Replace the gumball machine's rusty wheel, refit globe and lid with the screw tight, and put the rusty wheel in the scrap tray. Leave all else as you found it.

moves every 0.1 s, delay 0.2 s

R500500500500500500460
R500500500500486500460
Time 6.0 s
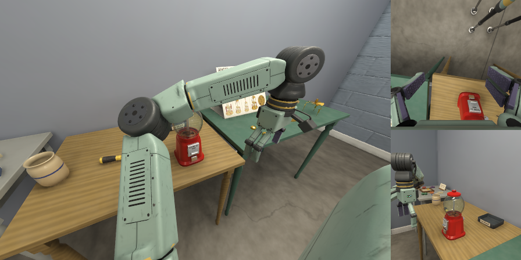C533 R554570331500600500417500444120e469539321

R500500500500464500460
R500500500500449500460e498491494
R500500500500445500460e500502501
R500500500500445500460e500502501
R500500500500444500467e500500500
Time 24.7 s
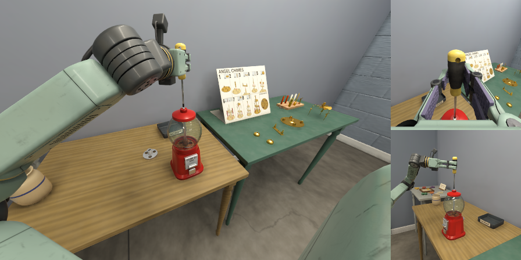C533 R488511365522510597597498478031e408555270

R499500501500520500500
R499500500500520500500
R499500500500521500500
R499501501500520500500
R500501501500520500500
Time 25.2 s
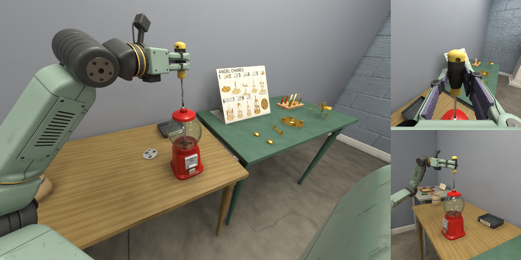C533 R487510365556509582583498444031e406572276

R500500501501520500500
R500500501501520500500
R499500501500520500500
R500500501500521500500
R500500501500521500500
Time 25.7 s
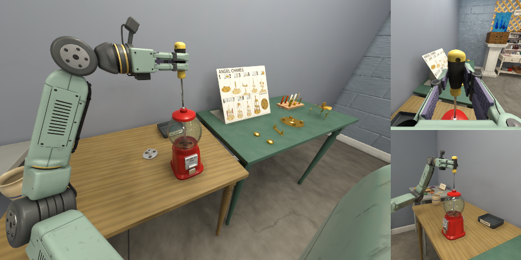C533 R487510365582508557557499418031e412582289

R500500501500520500500
R500500501500520500500
R501500501500520500500
R501500501500520500500
R500500501500520501500
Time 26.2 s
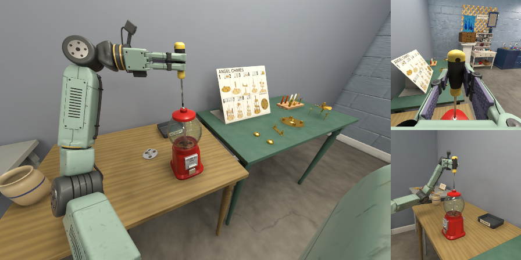C533 R486510366597508522522499403031e422581303

R500500501500519501500
R501501501500516500500
R501501501500513500500
R500501500500507500500
hold
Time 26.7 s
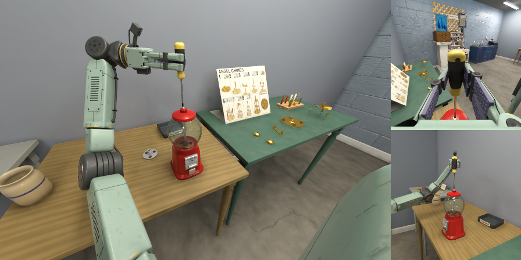C533 R486510366599508487487499401031e433572314

hold
hold
R501503500500504500500
R501506500500506499500
R501506500500497499500
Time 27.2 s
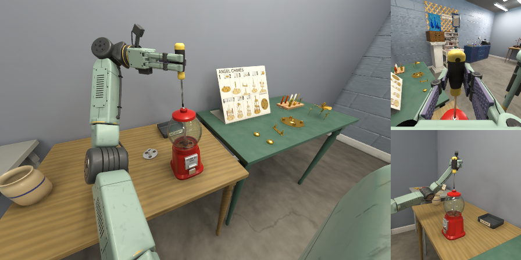C533 R486511366598509481481499402031e436571315

R499503500499487500500
R499503500499482500500
R499503500499480501500
R500503500499480501500e477519480
R500503500499480501500
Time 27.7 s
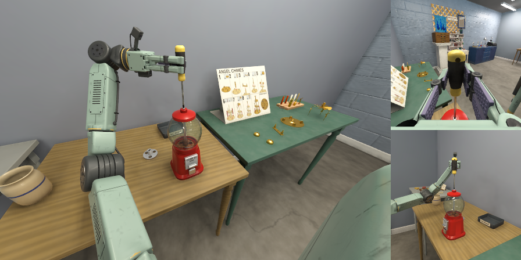C533 R486512366599507492492499400031e431577312

R500503500499480501500
R500503499499481501500
R500503500499481501500
R500503500499481501500
R500503500499480501500
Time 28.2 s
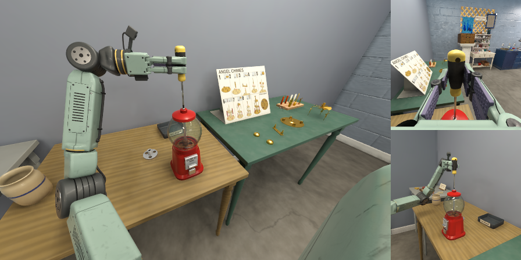C533 R486512365596506528528499404031e420585301

R500502499499480501500
R500502500499480501500
R500502500498480501500e485486474
R500502499498480501500
R501502499499480502500
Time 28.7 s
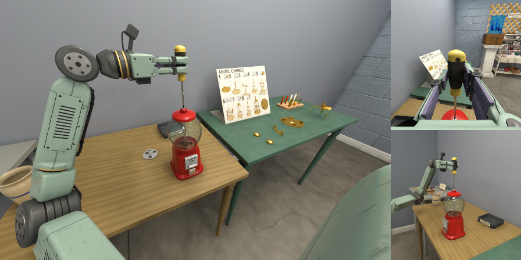C533 R487512365580506559559499419031e411585287

R501502499499480502500
R501502500498480501500
R500502500498480501500
R501502499498480501500
R501502499498480501500e502466487
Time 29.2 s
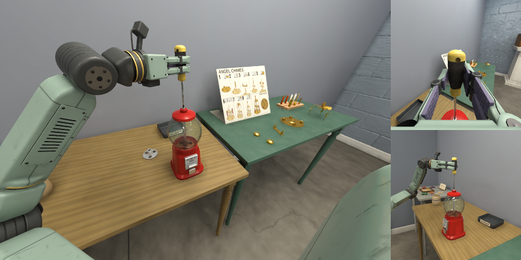C533 R487512365554506584584499446031e405573273

R501503500498481501500
R501503500498481500500
R501503500498481500500
R500502500498487500500
hold
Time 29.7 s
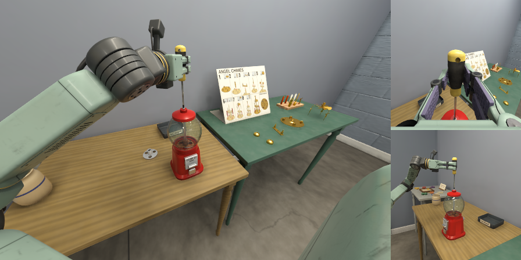C533 R488512365522506597597499478031e407556267

R499502499
hold
hold
R500499500498504501500
R500495500498509501500
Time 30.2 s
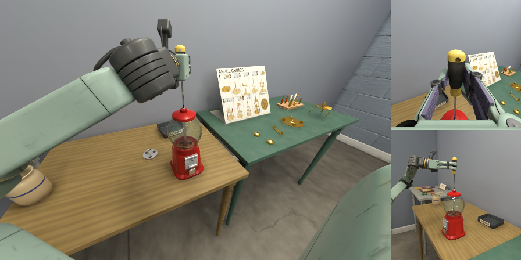C533 R488512365511506599599498489031e409549267

R499494499499514500500
R499496498500518500500
R498499500500520500500
R498499501501521500500
R499499500501520499500
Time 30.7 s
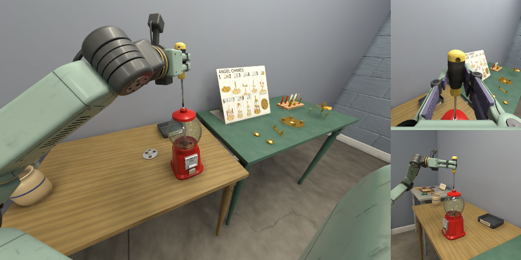C533 R487510365529508595596499471031e406557268

R499500500500520500500
R500501501500520500500
R500501501500521500500
R500500501500520500500
R499500501500520500500
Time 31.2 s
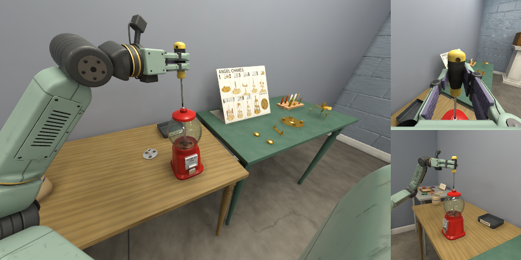C533 R487510365562508578578498438031e406574276

R499500501501520500500
R500500501500520500500
R500500501500520500500
R500500501500520500500
R500500502500520500500
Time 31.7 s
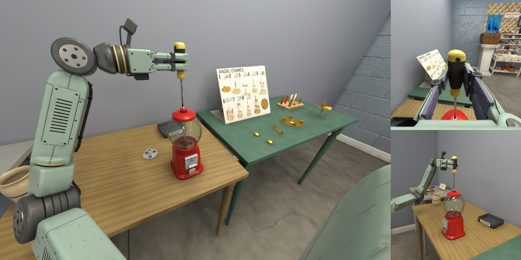C533 R486510365586507550550498414031e413582291

R501500501500520501500
R501500501500520501500
R501500501500520500500
R500500501500520500500
R501500501500519500500
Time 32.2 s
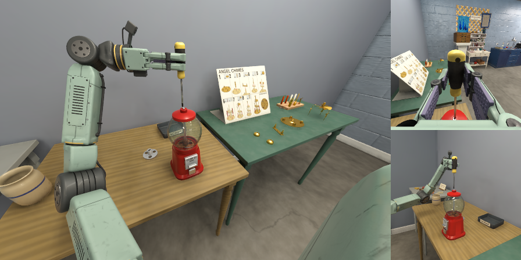C533 R486510366599508515515499401031e423579305

R501500501500516500500
R501501501500512500500
R500501500500507500500
hold
R500500500
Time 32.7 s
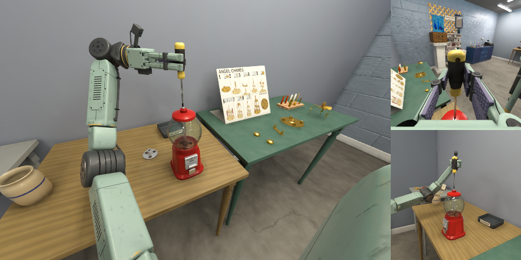C533 R486510366598507483483499401031e435571315

hold
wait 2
R500501500500500499500
R500504500
R500507501500498499500
R500505500500492500500
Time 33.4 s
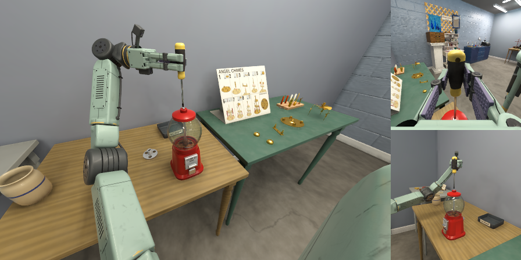C533 R486511366598507481481499402031e435571315

R499503499500484500500
R499503499500480500500
R499503500499480501500
R500503500499480501500
R500503500499480501500
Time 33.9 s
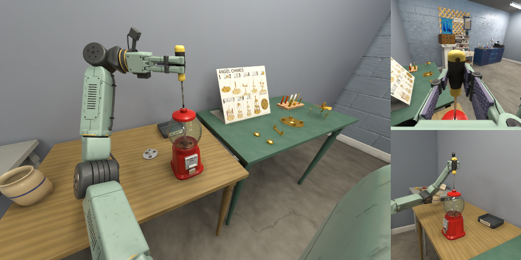C533 R486512366600505500501500400031e428580309

R500503499499479501500e481511477
R500503500499480501500
R500503500499479501500
R500503500498479501500
R500502499499480501500
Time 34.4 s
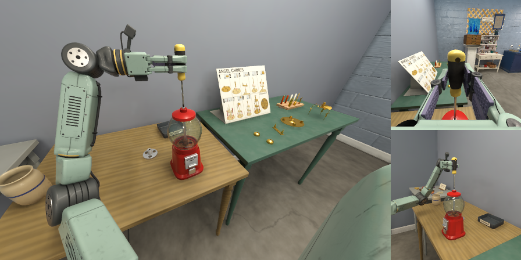C533 R486511365593505536536500407031e417586297

R500502499499480501500
R500502499498479501500
R501502499498479502500
R501502499498479502500
R501502499498480501500e492467471
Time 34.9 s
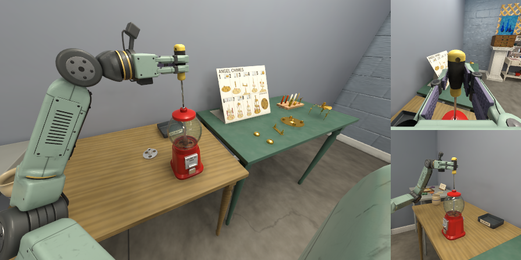C533 R487511365573504568568499427031e408582281

R500502500498479501500
R501502500498479501500
R501503500497480501500
R501503500497479501500
R501503499497479500500
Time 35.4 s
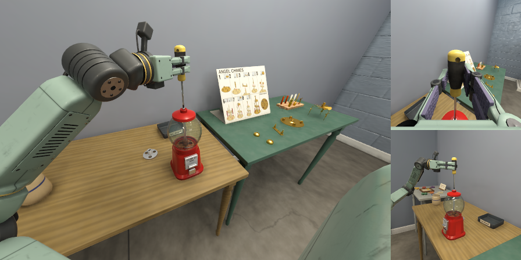C533 R487512365543504590590499457031e404566267

R501503499498481500500
R500502499498487500500
R500502500
hold
hold
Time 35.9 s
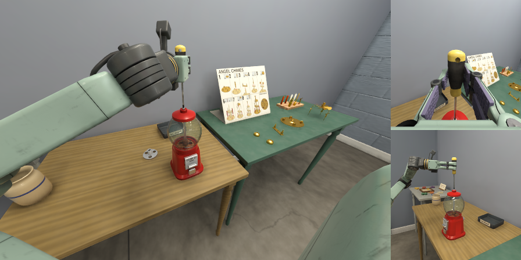C533 R488512364512504599599499488031e408548264

R500499500498504500500
R499495500498509500500
R498494499498514500500
R498496499499518500500
R499498500500520500500
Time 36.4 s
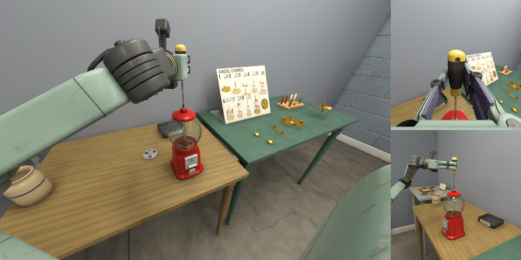C533 R488511364517506598599499483031e408550264

R499499501501521500500
R499500501501520500500
R499500501500520500500
R499500501500520500500
R499500501500520500500
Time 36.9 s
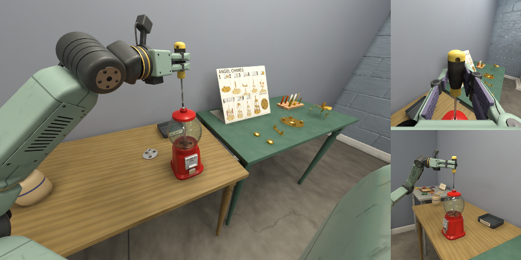C533 R487510364550506586587499450031e404566268

R499501501500521500500
R500501501500521500500
R500500501501520500500
R500499501501520500500
R500500501500520500500
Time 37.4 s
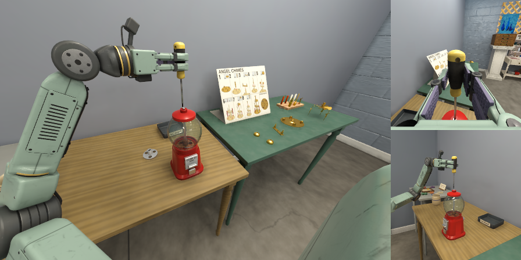C533 R486510365578506562562498422031e409580283

R500500502500520500500
R500500502500520500500
R501500501500520500500
R501500501500520501500
R501500501500520501500
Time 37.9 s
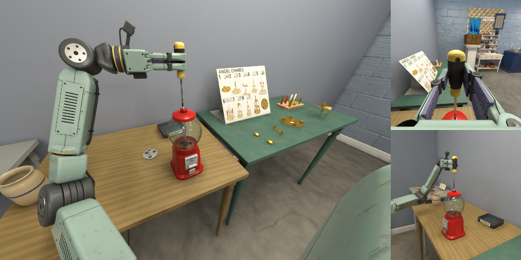C533 R486510365595506530530499405031e418582298

R501500501500520500500
R501500501500520500500
R501501501500516500500
R501501500500513500500
hold
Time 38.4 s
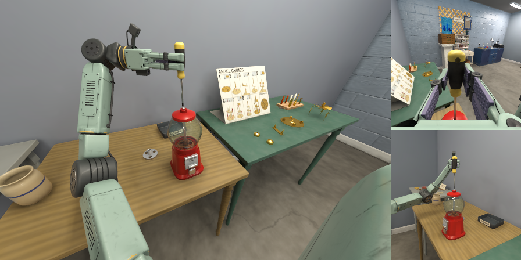C533 R486510366600506493493499400031e430575311

hold
hold
R500504501500500500500
R500507501500499499500
R500506500500492499500
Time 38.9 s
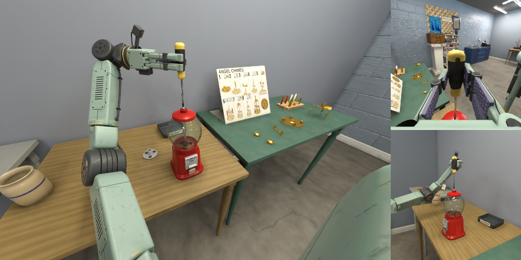C533 R486510366598506482482499402031e435572315

R499503499500484500500
R499503499500480500500
R499503500499480501500
R499503500499480501500
R500503500499480501500
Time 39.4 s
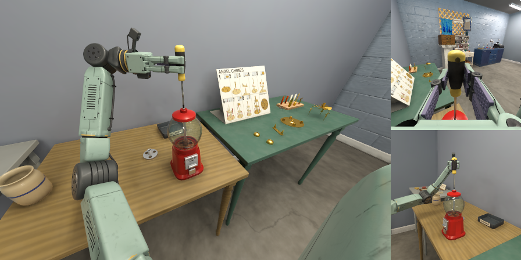C533 R486512366600504500500500400031e427580309

R500503500499479501500e481509476
R500503500499479501500
R500502499499479501500
R500502499499480501500
R500502499499479502500
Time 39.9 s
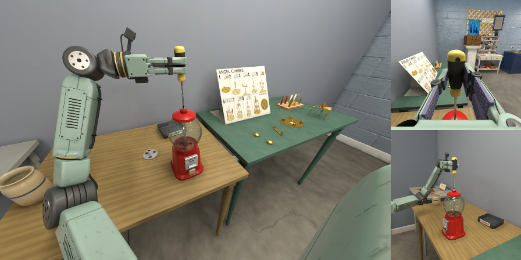C533 R486513365593503537537499407031e416587296

R500502500498479502500
R500502499498479502500
R501502499498480502500
R501502499498480501500e489470467
R501502499498479501500
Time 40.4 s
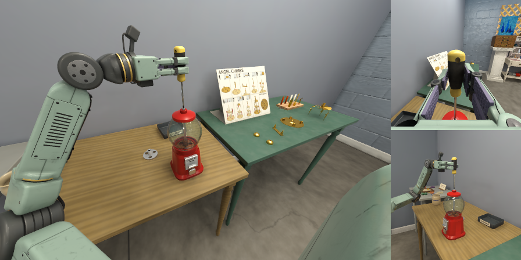C533 R486513365573503568568499427031e407582279

R501502499498479501500
R501502499498479501500
R501503499497479501500e505459483
R501503500497479501500
R502503500497479501500
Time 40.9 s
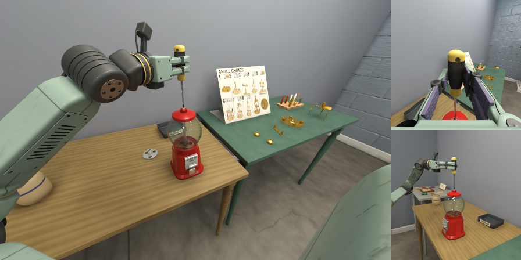C533 R487512364543503590590499457031e404564263

R501502499497482500500
R500499499498492500500
R500495499498503500500
R499494499498512500500
R498496499499518500500
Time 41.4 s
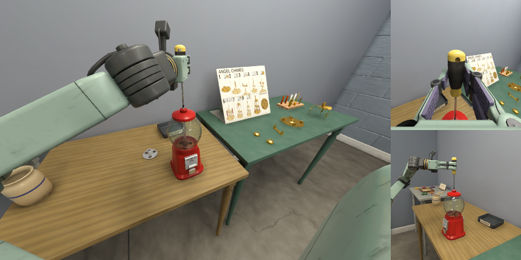C533 R488512364514503599599499486031e408548261

R498498501500520500500
R498499501500521500500
R499499501501521500500
R499499501501520500500
R499500502500520500500
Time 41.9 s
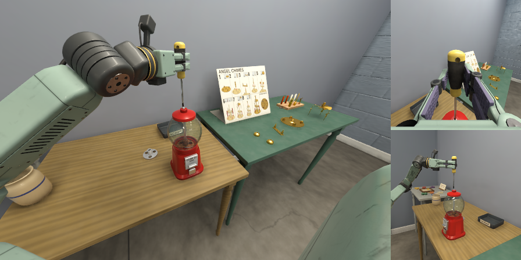C533 R487510364543506590590499457031e404561263

R500501501500520500500
R500501501500521500500
R499500501500520500500
R500500501500520500500
R500500501501520500500
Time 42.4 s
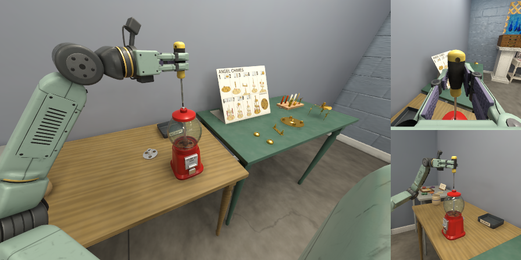C533 R486510365573505568568498427031e407578278

R500500502501520500500
R500500502500520501500
R501500502500519501500
R501500501500520500500
R500500501500520500500
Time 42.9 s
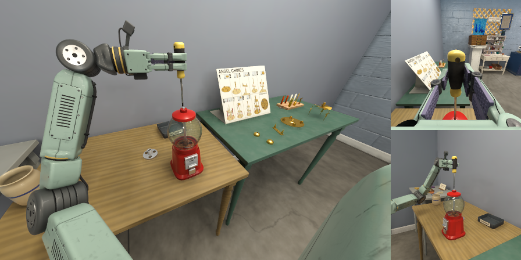C533 R486510365593505536536499407031e415582295

R500500501500520500500
R501500501500520500500
R502500501500520500500
R502501501500517500500
R501501501500513500500
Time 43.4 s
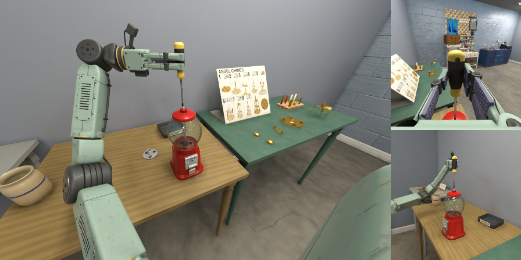C533 R486510366600505500500499400031e427577308

hold
hold
hold
R500504500500500500500
R500507500500499500500
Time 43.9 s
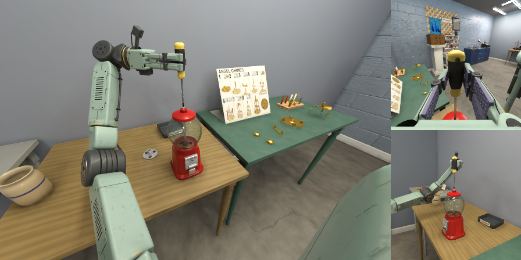C533 R486510366598505481481499402031e434572314

R500506500500492500500
R499503500500484500500
R499503500499480500500
R499503500499480501500
R500503499499480501500
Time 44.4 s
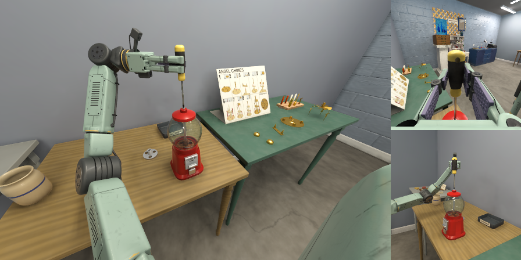C533 R486512366600504493493500400031e429577311

R500503499499480501500
R500503499499480501500
R500503500499479501500e481505474
R500503500499479502500
R500503500499479501500
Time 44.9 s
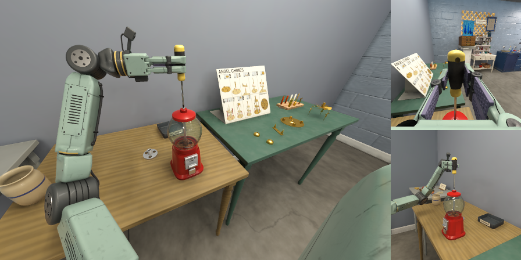C533 R486512365595503530530500404031e417585297

R500503499499480501500
R500503499498480502500
R501503500498480502500
R501503499498479502500
R501503499498479502500e489466463
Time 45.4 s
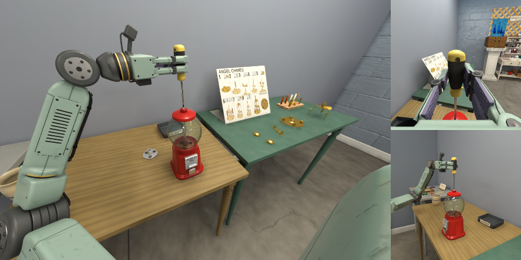C533 R486512365578502562562499422031e408583282

R501502499498479502500
R501502500497479501500
R501502499497479501500
R501503499498479501500
R501503499497479501500
